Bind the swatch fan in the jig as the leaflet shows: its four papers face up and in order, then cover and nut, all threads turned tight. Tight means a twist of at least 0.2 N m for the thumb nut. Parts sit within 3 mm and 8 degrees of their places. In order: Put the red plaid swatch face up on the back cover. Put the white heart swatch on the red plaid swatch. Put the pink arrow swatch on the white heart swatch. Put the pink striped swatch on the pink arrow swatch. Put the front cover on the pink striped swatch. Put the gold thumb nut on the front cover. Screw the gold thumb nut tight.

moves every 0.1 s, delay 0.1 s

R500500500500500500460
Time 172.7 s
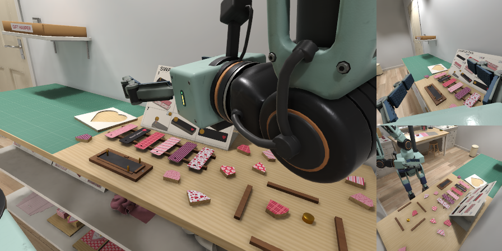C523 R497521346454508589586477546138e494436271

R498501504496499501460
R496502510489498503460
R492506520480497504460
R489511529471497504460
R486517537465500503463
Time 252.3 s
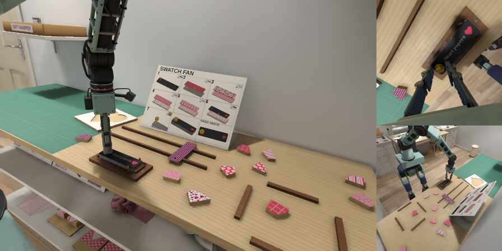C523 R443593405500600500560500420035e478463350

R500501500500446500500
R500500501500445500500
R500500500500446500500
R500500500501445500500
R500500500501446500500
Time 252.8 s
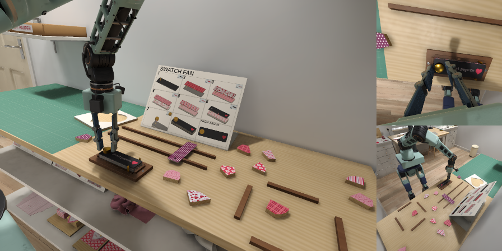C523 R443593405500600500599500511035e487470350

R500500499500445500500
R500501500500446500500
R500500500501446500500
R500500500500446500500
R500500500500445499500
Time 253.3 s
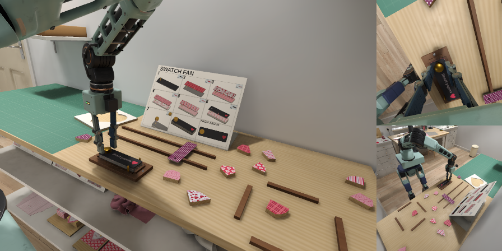C523 R443593405500600500541500591035e494477349

R500501500500445500500
R500500499500445500500
R500500500501446500500
R500500500500446500500e509513499
R500500500500446500500
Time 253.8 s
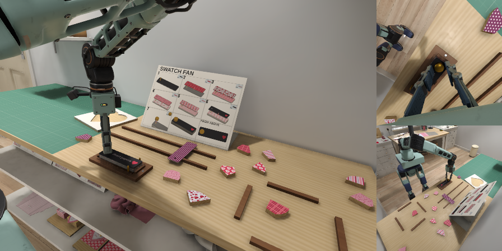C523 R443593405500600500441500581035e498483349

R500500500500446500500
R500500500500459499500
R500501500500483500500
hold
R500500500500500500500
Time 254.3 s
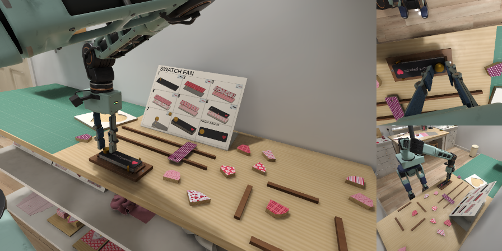C523 R443593405500600500407500536035e500486349

R500500500500500500480
R500500500
hold
hold
hold
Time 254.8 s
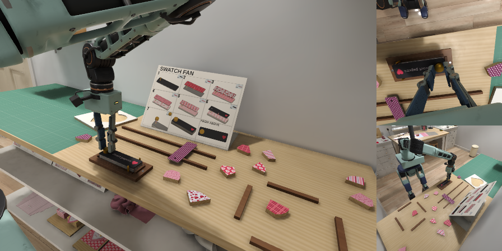C523 R443593405500600500407500536025e500486349

hold
hold
R500500500500515500500
R500500500500537500500e497495500
R500501500500551500500
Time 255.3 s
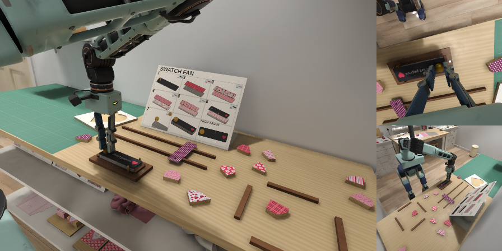C523 R443593405500600500420500559024e499485349

R500501500500554500500
R500501500500555500500
R500502500500554500500e493491502
R500502500500554500500
R500502501500555500500
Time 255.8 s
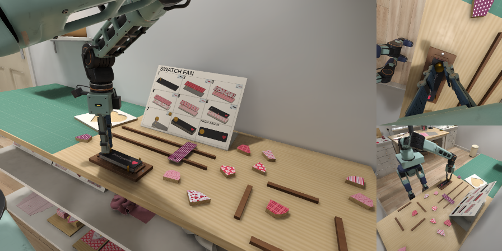C523 R443593405500600500511500599024e495479349

R500502501500554501500
R500502501500555501500
R500502501500555500500
R500502501499555500500
R500502501499554500500
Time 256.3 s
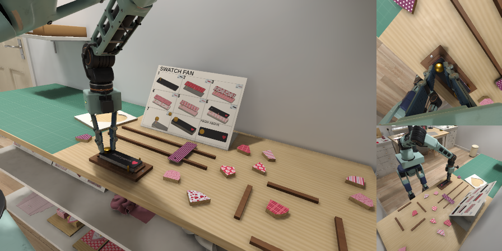C523 R443593405500600500591500541024e489472350

R500502501500554500500e487490501
R500502501500554500500
R500502501500555500500
R500502501500555500500
R500502501500555500500
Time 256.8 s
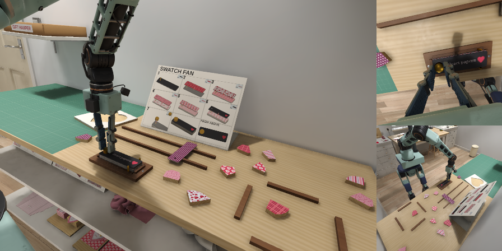C523 R443593405500600500581500442024e481465350

R500502501500555500500
R500502501500556500500
R501502501500555500500
R500502501500556500500
R500500500500491500500
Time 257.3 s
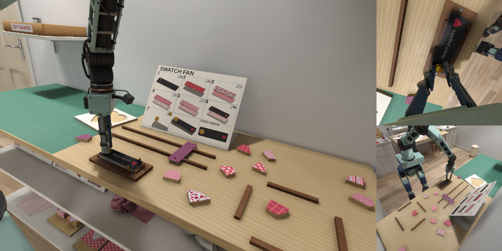C523 R443593405500600500492500400026e471460351

hold
hold
hold
hold
R500500500500516500500
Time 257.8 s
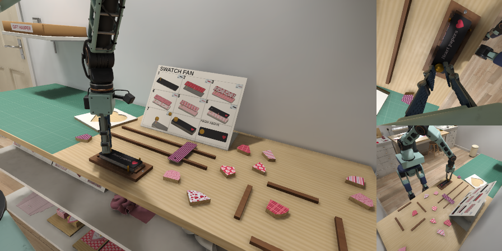C523 R443593405500600500521500402024e474461351

R500500500500533500500
R500500500500540500500
R500500501499538500500
R500500501499523500500
R500500500500508500500
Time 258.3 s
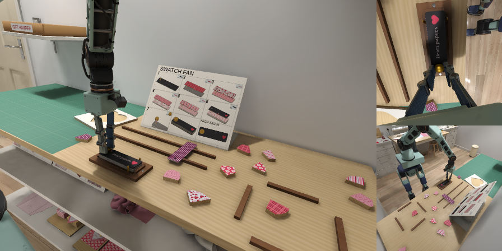C523 R443593405499600499464499407025e468459351

R500500500
hold
R500500500500501500513
hold
hold
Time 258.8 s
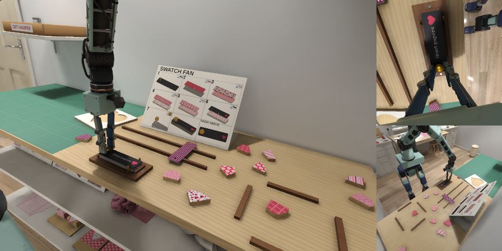C523 R443593405499600500462500407033e468458351

hold
R500498500
R500490500
R500481501500498499525
R501475501499490495500
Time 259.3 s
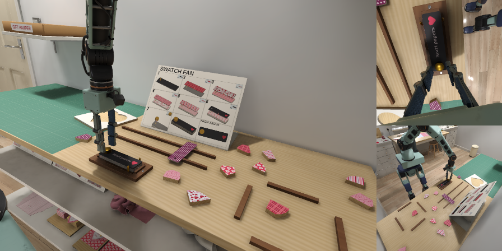C523 R443590405500600500462500407038e468457350

R500474502497480490500
R500477503498471486500
R501481503499466483500
R502484503501464482500
R501485504504464482500
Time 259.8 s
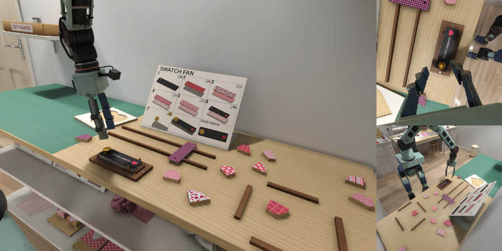C523 R443577406526597505517500401062e457450346

R500485504506464483500
R500486505508465484500
R500487506509468487500
R499487505509474490500
R499488505506482493500
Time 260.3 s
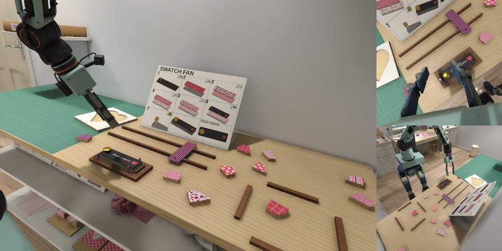C523 R444569409538584539571501430062e447441338

R499490505504489496500
R501495504502495498500
hold
R500500500
hold
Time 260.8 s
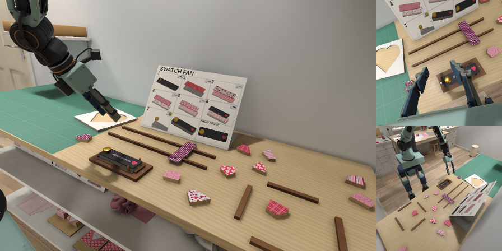C523 R443566411537581546578500437062e446439335

hold
hold
hold
hold
hold
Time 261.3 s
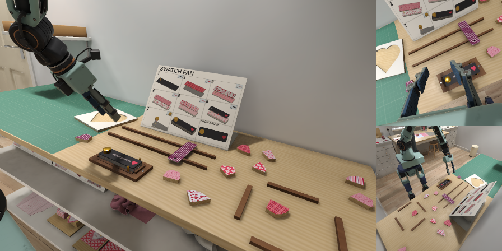C523 R443566411537581546578500437062e446439335

hold
hold
hold
hold
hold
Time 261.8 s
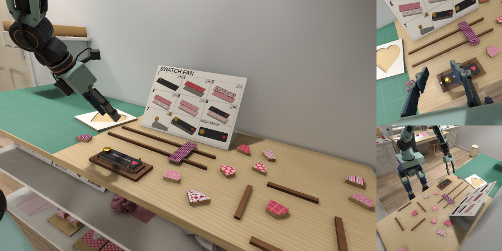C523 R443566411537581546578500437062e446439335

done
